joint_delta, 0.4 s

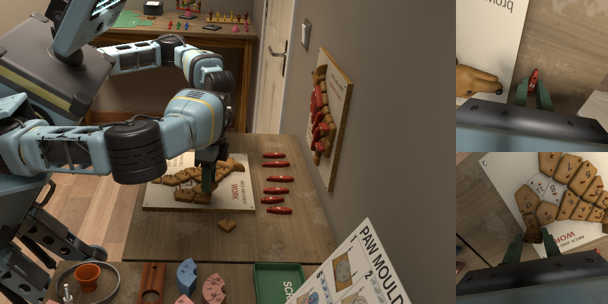R joints 139 34 -103 106 104 -84 85, 486 -137 73, 0 1 -100, 26 97 0, 38. L joints 125 38 -94 103 93 -87 68, 511 171 17, 0 0 -100, -7 100 0, 17. Torso joints 351. Camera 465 -1131 695, 6 88 -47, 100 -4 6

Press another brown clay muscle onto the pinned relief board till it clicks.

R521458497595512535910490 L499500499500499501500483 T501
